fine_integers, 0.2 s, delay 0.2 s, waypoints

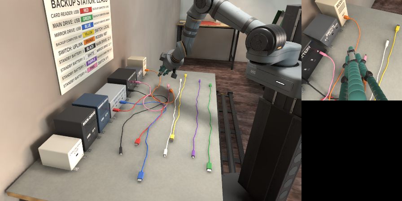R 337 -527 97, 3 -74 -67, -86 -37 37, 24. Base. Camera 900 618 552, -35 -82 -45, -92 39 1
33658,-52727,9744,20708,-11503,5519,2422,0,0,0

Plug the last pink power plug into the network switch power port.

30615,-51806,8110,18454,-14254,4006,2423,-41,-49,-5
